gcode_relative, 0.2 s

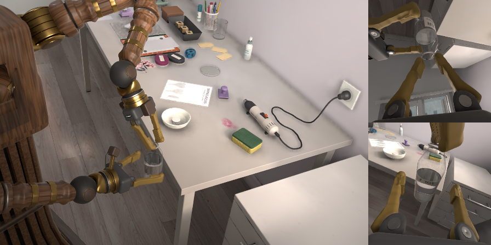R 448 277 89, 14 97 -18, 99 -14 0, 100. L 448 300 174, 53 7 -85, -15 99 -1, 24. Camera 989 -260 865, -49 62 -62, 74 67 8

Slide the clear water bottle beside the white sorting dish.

T1 G91 G1 X-3.5 Y-23.8 Z4.9
T2 G91 G1 X-5.6 Y41.5 Z-0.3 A0.6 B0.2 C5.0 S20.8
